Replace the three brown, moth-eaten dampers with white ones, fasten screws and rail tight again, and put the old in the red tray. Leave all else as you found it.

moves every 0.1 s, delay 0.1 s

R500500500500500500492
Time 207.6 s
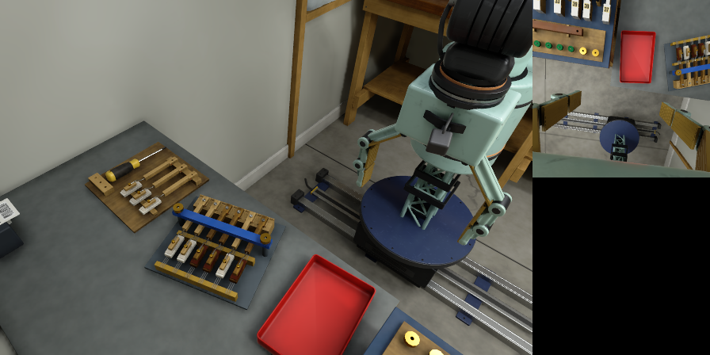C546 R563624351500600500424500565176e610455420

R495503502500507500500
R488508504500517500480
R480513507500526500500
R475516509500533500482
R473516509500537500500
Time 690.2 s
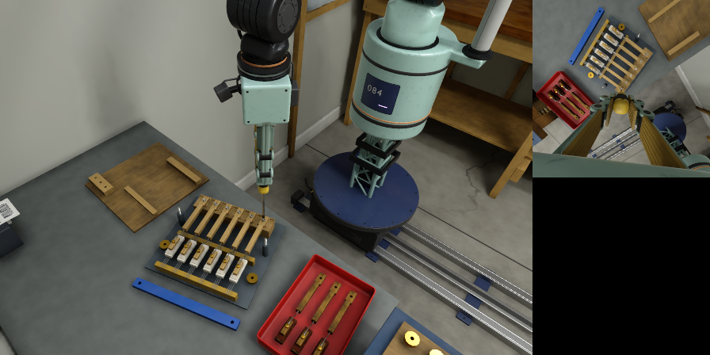C546 R499640390500600500491500600031e547468454

R501500500500461500500
R501500500500460500500
R500500500500460500500
R500500500500460500500
R500500500500460500500
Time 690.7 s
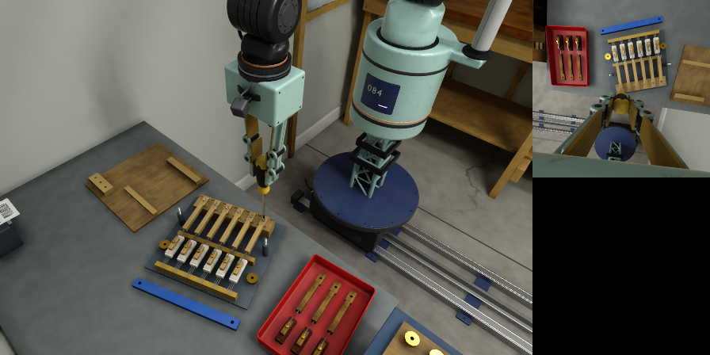C546 R499640390500600500419500559031e547468454

R500499500500460500500
R500499500500460500500
R501500500500461500500
R501500500500461500500
R500500500500460501500
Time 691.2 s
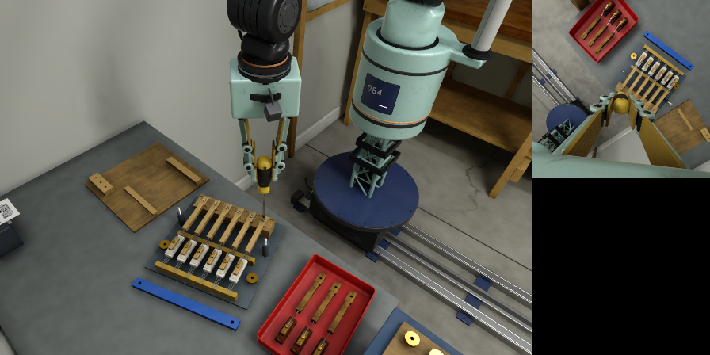C546 R499640390500600500401500486031e547468454

R500500500500460500500
R500500500500460500500
R500500501500460500500
R501499501500461500500
R500499500500461500500
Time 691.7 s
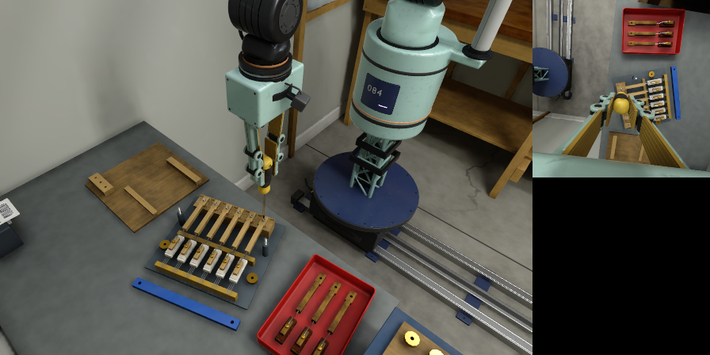C546 R499640391500600500440500420031e547468454

R500500500500464500500
R500500500500479500500
R500500500500494500500
R500499500500499500500
hold
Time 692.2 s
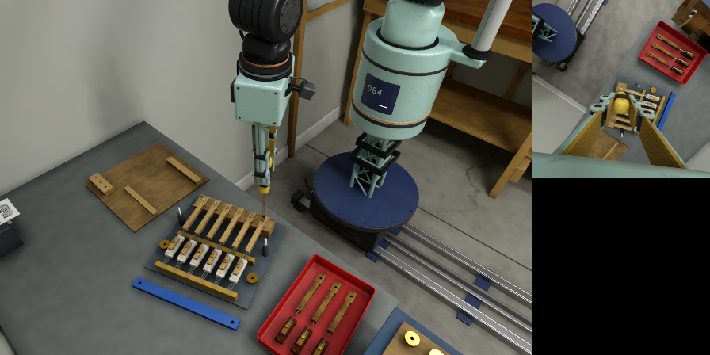C546 R499640390500600500477500403031e547468454

hold
R500502500
R500503500
R500505500
R500506500500502500500
R500505500500517500500
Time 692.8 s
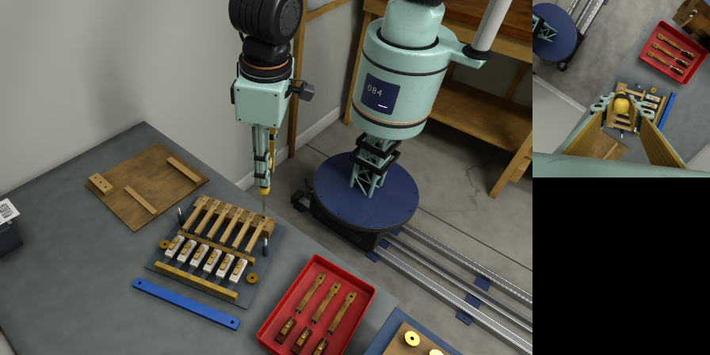C546 R499641391500600500477500403031e547468453

R500502500500532500500
R500502500500539500500
R500502500500540500500
R500502500500540500500
R500502500500540500500
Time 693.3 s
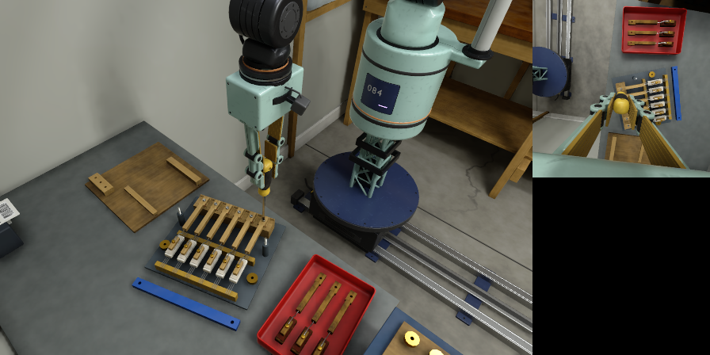C546 R499642390500600500429500430031e547469453

R499502500500540500500
R500502500500540500500
R500502500500541500500
R500502500500540500500
R499502500500540500500
